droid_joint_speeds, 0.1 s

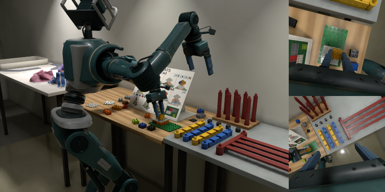R joints 109 93 -70 110 -83 108 -162, 348 -470 365, 34 0 -94, 0 -100 0, 110. L joints 74 2 -95 96 68 -69 20, 354 -145 67, 7 -31 -95, -97 -24 1, 30. Torso joints 338. Base. Camera -401 -1376 584, 45 85 -28, 88 -47 -1

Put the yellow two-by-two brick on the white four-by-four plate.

[0.00, 0.00, 0.00, 0.00, 0.00, 0.00, 0.00, 0.00, -0.03, 0.00, -0.02, 0.00, -0.03, 0.02, 0.00, 0.99, 0.000, 0.000, 0.000, 0.00]
